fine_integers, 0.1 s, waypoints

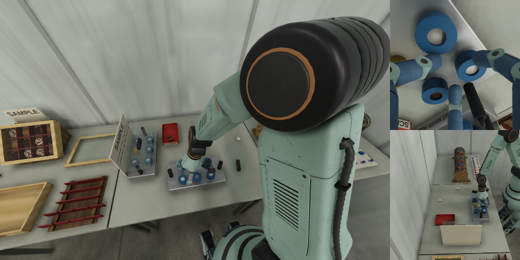R 312 154 902, -7 22 -97, -26 94 23, 43, tips 0 -25 145, 27 16 146, -28 16 147. Base. Camera 49 191 1519, 63 -17 -75, -25 -97 0
31223,15436,90151,4229,-30536,-3596,4325,0,-2545,14499,2724,1556,14610,-2767,1618,14687,0,0,0

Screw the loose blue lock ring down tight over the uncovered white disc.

30357,12927,90142,5689,-30303,-3083,4888,0,-3445,14699,2735,1554,14605,-2764,1607,14692,-59,-26,-2
